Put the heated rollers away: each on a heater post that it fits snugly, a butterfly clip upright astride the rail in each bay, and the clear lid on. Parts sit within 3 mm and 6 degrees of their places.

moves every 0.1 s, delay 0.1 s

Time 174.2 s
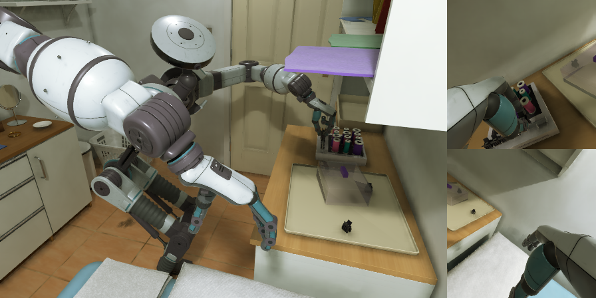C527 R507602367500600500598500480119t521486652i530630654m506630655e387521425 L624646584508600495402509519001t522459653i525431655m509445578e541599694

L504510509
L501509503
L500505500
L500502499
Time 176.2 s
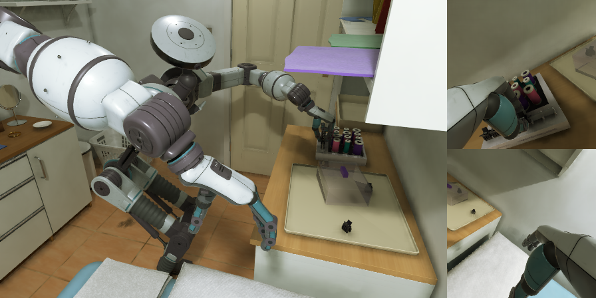C527 R507602367500600500598500480119t521486652i530630654m506630655e387521426 L627657589511599497402512514001t522459653i525431655m509445578e538603696

Li500499500
L500501501500500499500
L499500501499500494500t500501500i500499500
L498500501497500489500t500503500i500498500e489502508
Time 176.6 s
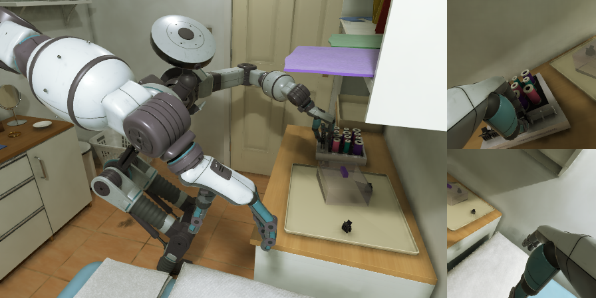C527 R507602367500600500598500480119t521486652i530630654m506630655e387521426 L627657590512599497402513514003t521461653i525429655m509445578e538604696

L497500501495500486500t500507500i499491500m500501503
L497500500495500486500t500508500i498489500m500501505
L498500501497500491500t500504500i498493500m500501510
Lt500499500i499498500m500499506
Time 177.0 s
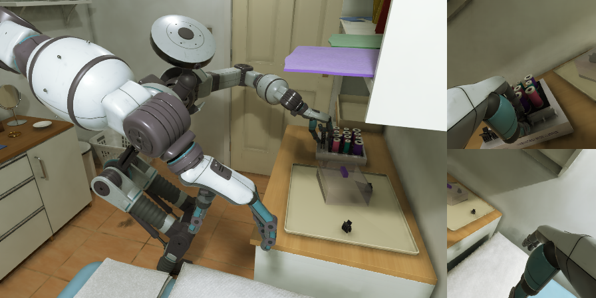C527 R507602367500600500598500480119t521486652i530630654m506630655e387521425 L627657590530595491406531512015t521468653i523420655m509446582e533606700

Lm500500503
Lt500497500m500500503
Lm500500503
L500494499t500502500i500496500
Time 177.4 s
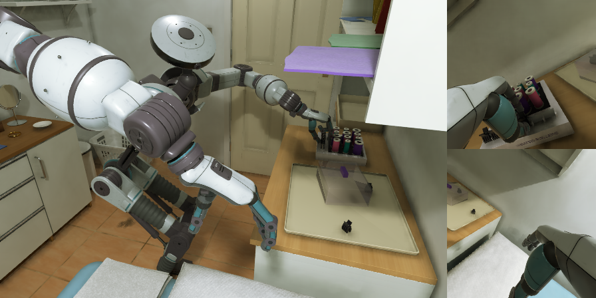C527 R507602367500600500598500480119t521486652i530630654m506630655e387521425 L627657590531595491406532512013t521466653i523419655m509446589e532606701

L500482498500499500500m500500503
L499471487500498501500
L496466471501496502500e527489480
L494470454501495503500e542489465
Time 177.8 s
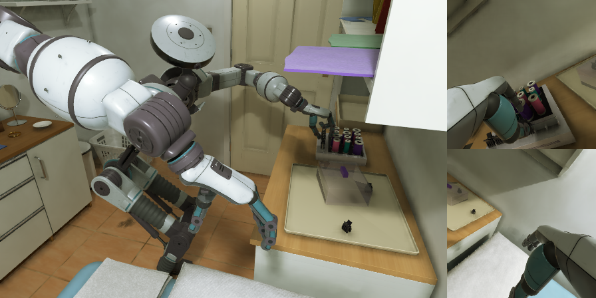C527 R507602367500600500598500480119t521486652i530630654m506630655e387521425 L627649587531595491406531511017t521468653i523416655m509446592e534605700

L493478445501494504500m499500501e549491454
L492487441501494504500e550494448
L492492439501494504500e549495443
L491496439502494504500e547497438
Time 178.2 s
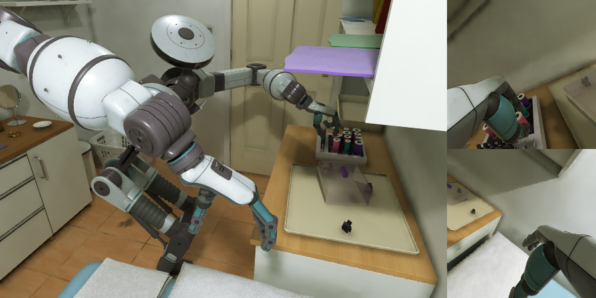C527 R507602367500600500598500480119t521486652i530630654m506630655e387521426 L624641565526596494404527503017t521468653i523416655m508446593e551601684

L492497439501494504500e542497437
L492499439501494504500e538497434
L492500439501494503500e533497434
L491501440501494503500e529498432
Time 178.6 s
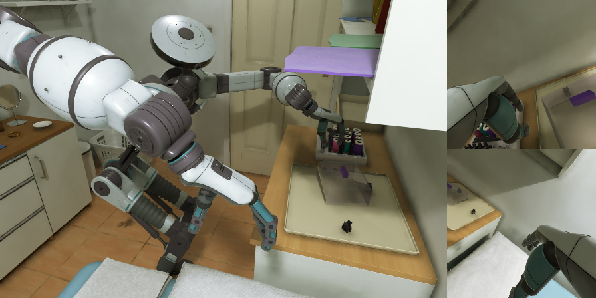C527 R507602367500600500598500480119t521486652i530630654m506630655e387521426 L620640541521598497402521495017t521468653i523416655m508446593e568600659

L492499440500494503500e524498432
L492500440500494504500e520499430
L492499439500494504500e515499431
L492500440500494504500e511499431
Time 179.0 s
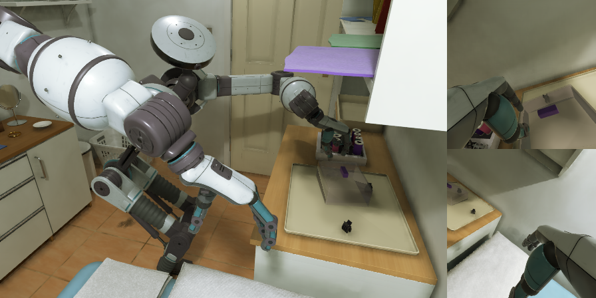C527 R507602367500600500598500480119t521486652i530630654m506630655e387521426 L617640517516599499402516487017t521468653i523416655m508446593e578599632

L492500440500494503500e507496432
L491501440500494503500e503484434
L491499440500495503500e499471435
L492499441500495503500e495471436
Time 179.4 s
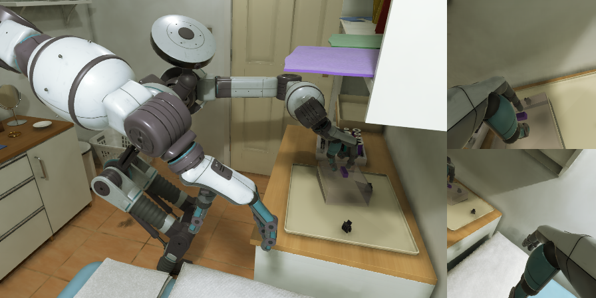C527 R507602367500600500598500480119t521486652i530630654m506630655e387521426 L613640492511599501403511478017t521468653i523416655m508446593e581597604

L492500441499494503500e492486436
L492502440499494503500e488496434
L492507440499494503500e484495436
L492512442499494503500e481493439
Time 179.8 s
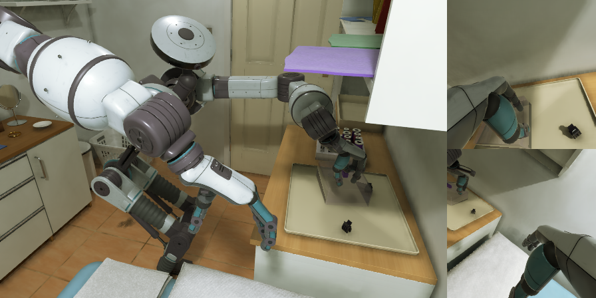C527 R507602367500600500598500480119t521486652i530630654m506630655e387521426 L610641468506600501405506470017t521468653i523416655m508446593e578590578

L492519445499494503500e478500441
L494527456499495503500
L497532472498496502500
L499533488
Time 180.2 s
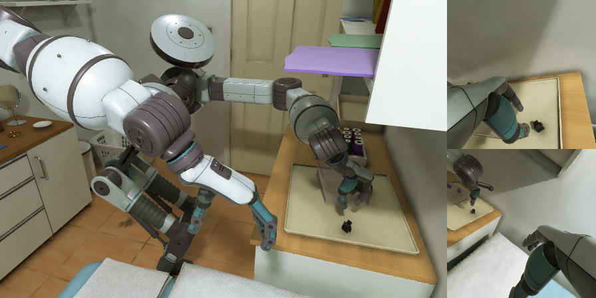C527 R507602367500600500598500480119t521486652i530630654m506630655e387521425 L606651447500600501408500462017t521468653i523416655m508446593e568592551

L501526497e500522497
L501516500
hold
hold
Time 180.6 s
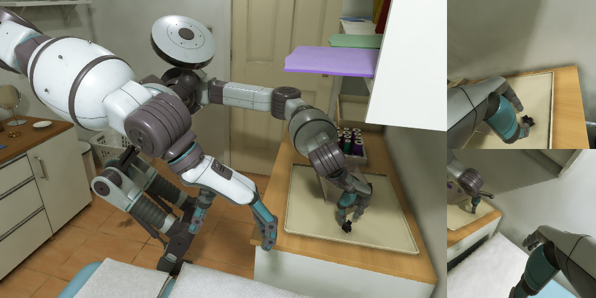C527 R507602367500600500598500480119t521486652i530630654m506630655e387521426 L607658446500600500408500461017t521468653i523416655m508446593e568598550

hold
hold
hold
L499509501
L498516501t500499500i500502500
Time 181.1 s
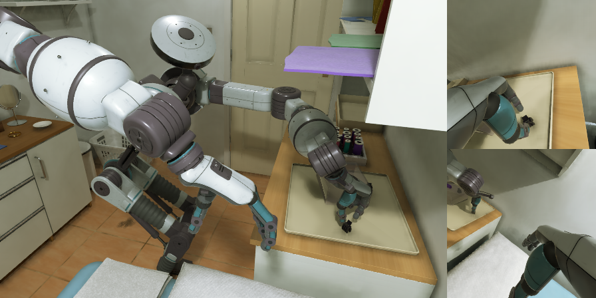C527 R507602367500600500598500480119t521486652i530630654m506630655e387521426 L607658446500600500408500461017t521468653i523416655m508446593e568599550

L498518500t500496500i500505500
L500512499
L500507500t500496500i500505500
Lt500497500i500505500
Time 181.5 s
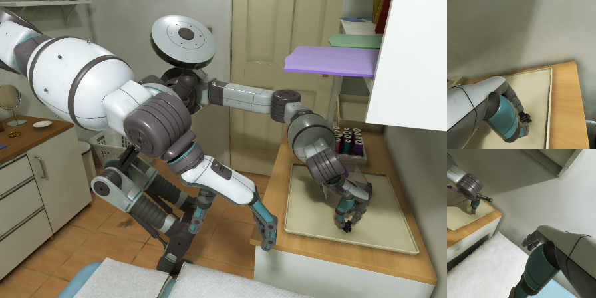C527 R507602367500600500598500480119t521486652i530630654m506630655e387521426 L606664446500600500408500462012t521465653i523419655m508446593e568602550

Lt500497500i501505500
Lt500497500i501505500
Lt500497500i501505500
Lt500497500i500505500
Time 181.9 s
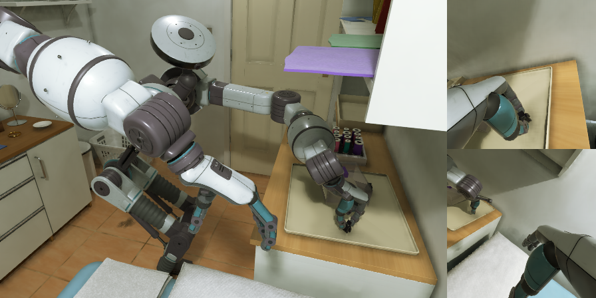C527 R507602367500600500598500480119t521486652i530630654m506630655e387521426 L606665447500600500408500462005t522461653i524426655m508446593e568603550

Lt500499500
Lt500497499i500504498m500500499
Lt500492498i501508497m501500496
Lt501488497i502510496
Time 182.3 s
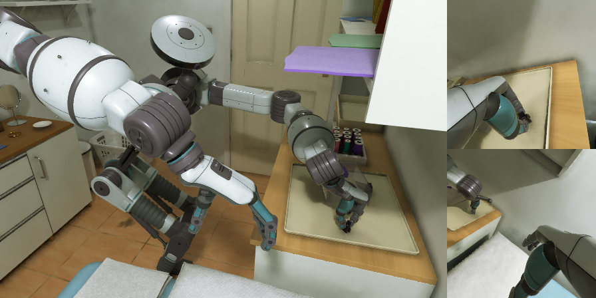C527 R507602367500600500598500480119t521486652i530630654m506630655e387521426 L606665447500600500408500462003t521461653i524429655m508446593e568603550

Lm500500496
L500493500i502509497m500500496
L500481500m500500496
L501467506500502500500m500500496e504480507
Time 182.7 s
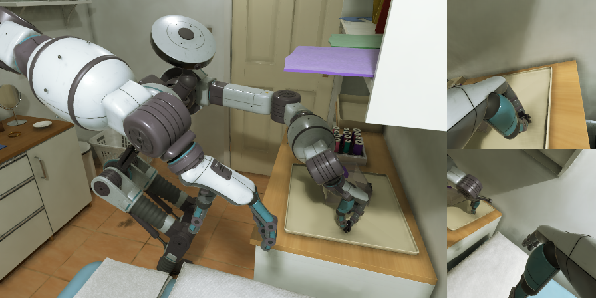C527 R507602367500600500598500480119t521486652i530630654m506630655e387521426 L606664447500600500408500462000t521458653i525431654m509446587e568602550

L502456515500505500500t502490497i501509497m500500496e510473522
L504453529500507499500e516472538
L506461543500508500500m500500496e519478550
L508471553500508500500e519481559
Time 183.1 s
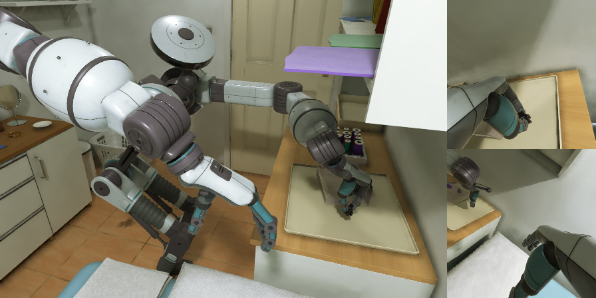C527 R507602367500600500598500480119t521486652i530630654m506630655e387522426 L607649452501600500406501467000t521458653i525430654m509446582e572593558

L509481558501508500500
L508490560501508500500m500499498
L509494561501508500500e511498569
L509497562500508500500e507497570
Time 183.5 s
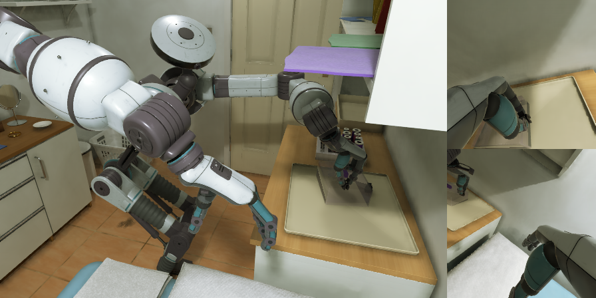C527 R507602367500600500598500480119t521486652i530630654m506630655e387521425 L610639477503600500402503479000t521458653i525430654m509445579e580588590

L509498562500508500500e503499570
L509499562500508501500e499502570
L509501562500508501500e495503568
L509501561500508500500e491503568
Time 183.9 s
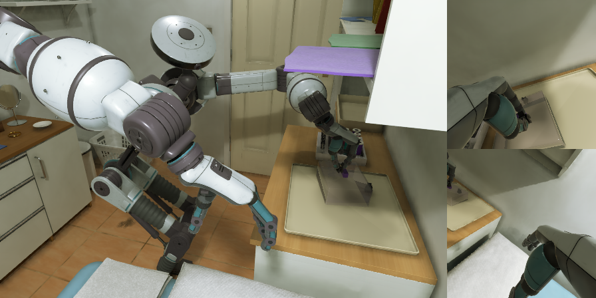C527 R507602367500600500598500480119t521486652i530630654m506630655e387522426 L613638499504600499401503489000t521458653i525430654m509444578e580588611

L508501561500508500500e487503567
L508500561500508500500e483503566
L508500561500508500500e479504565
L508500561500508500500e475503564
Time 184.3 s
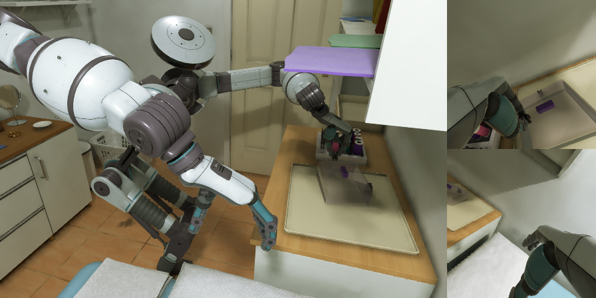C527 R507602367500600500598500480119t521486652i530630654m506630655e387522426 L617639523504600499400504500000t521458653i525430654m509444578e576589639

L509500561500508500500e471504564
L509500561500508500500e468504561
L509501561499508500500e465507558
L508503561499508499500e462506555
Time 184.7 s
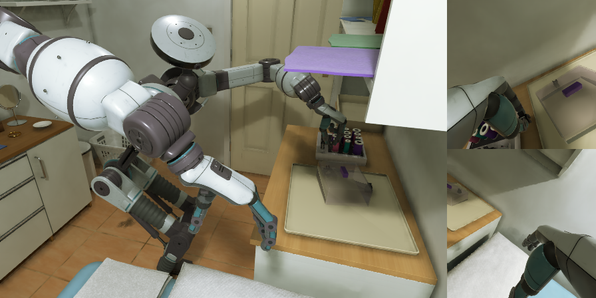C527 R507602367500600500598500480119t521486652i530630654m506630655e387521425 L620639548505600498401505512000t521458653i525430654m509444578e565590665

L509506561499507499500
L508510557500507500500
L507516550500507500500t503490497
L505519537500506500500
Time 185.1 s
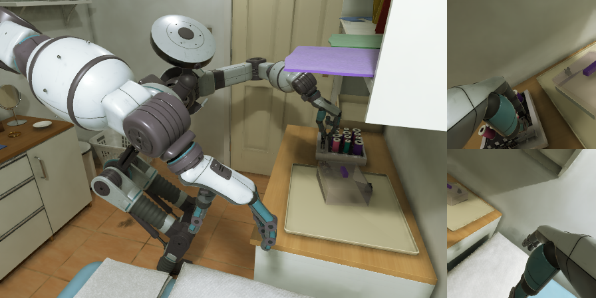C527 R507602367500600500598500480119t521486652i530630654m506630655e387521425 L624641572505600497403506522000t521458653i525430654m509444578e549594686

L503519521e485506514
L501516508e493503507
L501512501e499502501
L500507500
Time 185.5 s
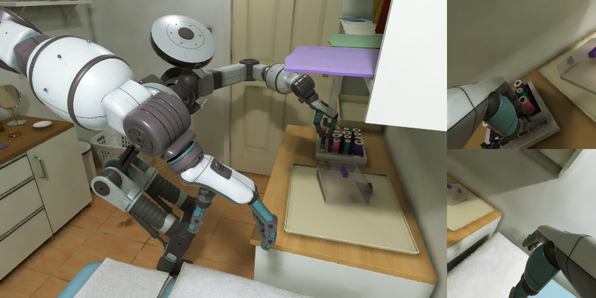C527 R507602367500600500598500480119t521486652i530630654m506630655e387521425 L625648582505600497404506528000t522458653i525430654m509444578e542597693

hold
hold
hold
hold
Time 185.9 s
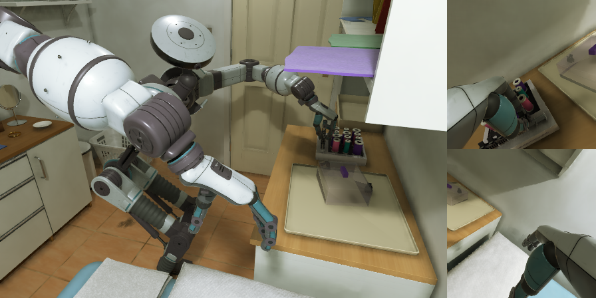C527 R507602367500600500598500480119t521486652i530630654m506630655e387521425 L625650582505600497404506527000t522458653i525430654m509444578e542597693

hold
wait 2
L499504499501496496500
L498508499502493493500i501508498
L498511499
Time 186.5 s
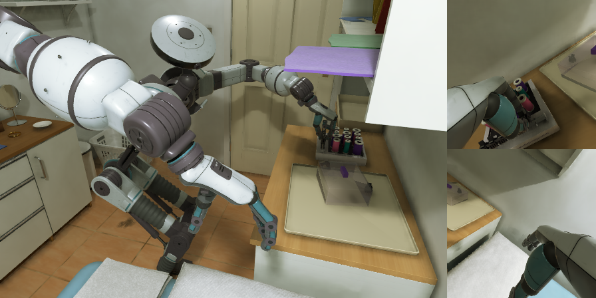C527 R507602367500600500598500480119t521486652i530630654m506630655e387521425 L625651582509600498403509524000t522458653i525430654m509444578e542598693

L500512499500498498500
L501512500
L500512500t502492498i501507498
L500507500t500497499i500502499
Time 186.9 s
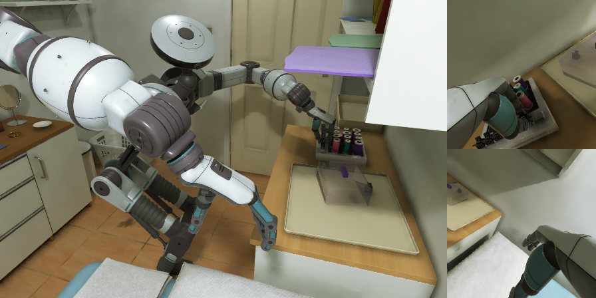C527 R507602367500600500598500480119t521486652i530630654m506630655e387521425 L625656582512599499403512521000t522458653i525430655m509444578e542600693

L500504500t500501500i500499500
hold
L500500500500500499500t500501500i500499500
L499500500499500494500i500499500
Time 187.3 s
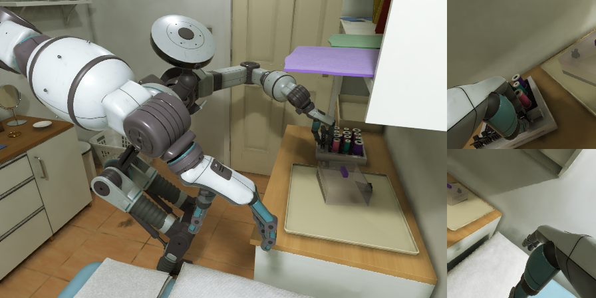C527 R507602367500600500598500480119t521486652i530630654m506630655e387521425 L625657582512599498403512521003t522460653i525428655m509444578e542601693

L498500501497500489500t501503500i500497500
L497500502496500486500t501506500i499492500m500501503
L497499501496500486500t500508500m500501505e487506511
L498500500497500491500t499504500i499495500m500501510
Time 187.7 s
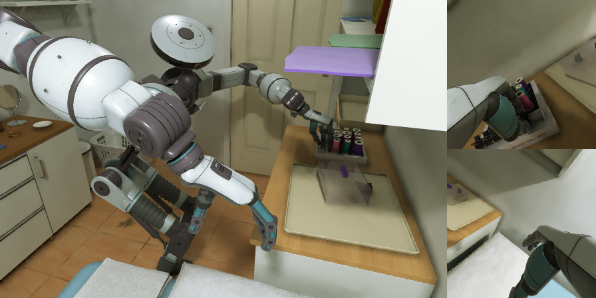C527 R507602367500600500598500480119t521486652i530630654m506630655e387521425 L625657582526596495406527520010t522464653i524423655m509445580e539603696

Lt499500500i499498500m500499506
Lt499497501m500500503
Lm500500503
Lt500499500m500500503
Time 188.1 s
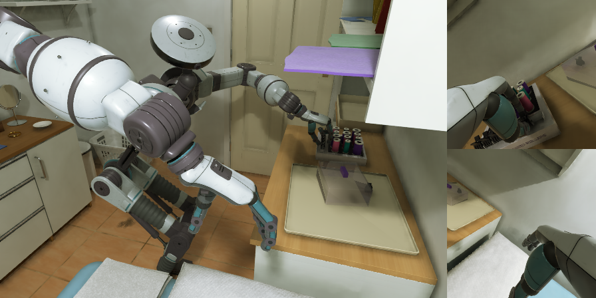C527 R507602367500600500598500480119t521486652i530630654m506630655e387521425 L625657582531595493407532520012t521465654i523419655m509446588e537604697

L500493499t500503500i499496500m500500503
L500482499500501500500m500500503
L502472493500506501500i500497500
L505467484501513503500m500500502
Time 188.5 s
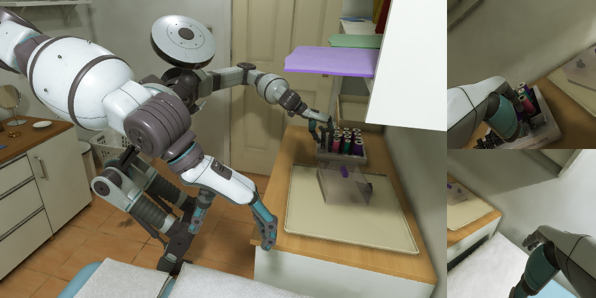C527 R507602367500600500598500480119t521486652i530630654m506630655e387521426 L625652582531595493408532521016t521467653i523416655m509446592e537603697

L509469473502518504500e513482490
L512475464502520505500
L513482459502520505500
L513488457502520504500
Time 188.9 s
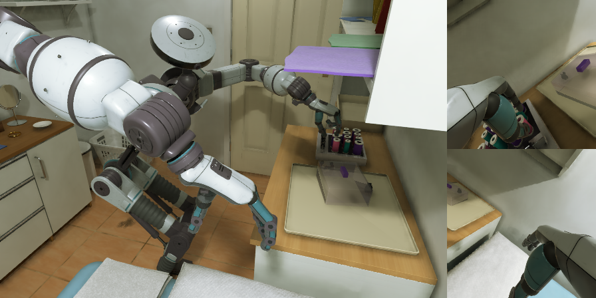C527 R507602367500600500598500480119t521486652i530630654m506630655e387521426 L628641570523597489414526544017t521468653i523415655m509446593e542597694

L514492457502520504500e528491471
L514495457502520504500e529491467
L514496456502520504500e529490464
L513498455502520503500
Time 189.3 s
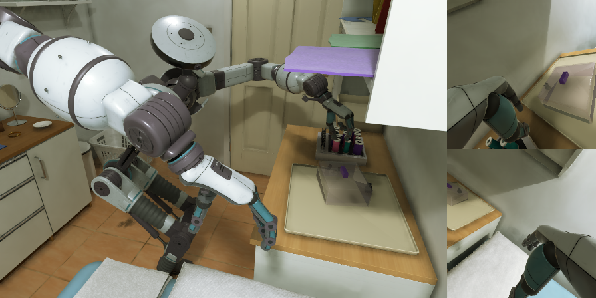C527 R507602367500600500598500480119t521486652i530630654m506630655e387521426 L633638553514598487428519567017t521468653i523415655m509446593e553593681

L514499455503520503500
L514501455503520503500
L514501455504520503500
L513501456504520502500e527503447
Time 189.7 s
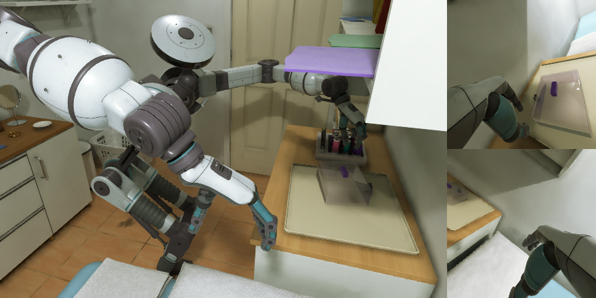C527 R507602367500600500598500480119t521486652i530630654m506630655e387521426 L639638532505599489452512587017t521468653i523415655m509446593e568593659

L513500456504520501500e524503446
L513502455504520501500e522505442
L513504455504520501500e521507436
L513507455505520501500e516507434
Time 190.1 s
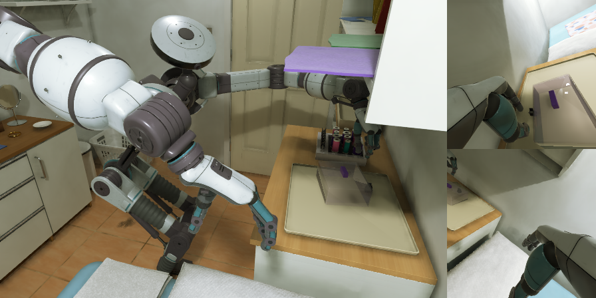C527 R507602367500600500598500480119t521486652i530630654m506630655e387521426 L644638514501600494478506597017t521468653i523415655m509446593e577595635

L511512460504518500500e512508439
L508519468503515500500e508510448
L506523481503511499500
L503520492
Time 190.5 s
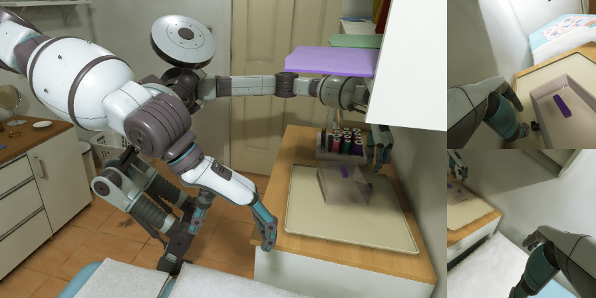C527 R507602367500600500598500480119t521486652i530630654m506630655e387521426 L647644502499600499498501600017t521468653i523415655m509446593e580597617

L501513499
hold
hold
L500500499
